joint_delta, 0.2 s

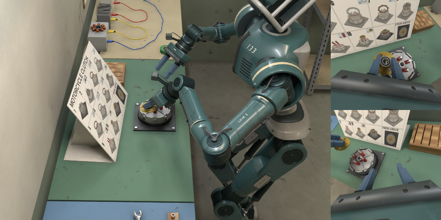R joints 25 48 -31 137 -138 77 28, 430 -151 127, 61 36 -70, 50 -87 -1, 60. L joints 67 44 -75 123 -137 67 47, 484 69 129, 60 -36 -71, -55 -84 -3, 28. Torso joints 376. Base. Camera 465 1459 1236, -3 -77 -63, -100 1 3

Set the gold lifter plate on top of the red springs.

R501500500500501501500500 L481456483510443481526491 B500500500
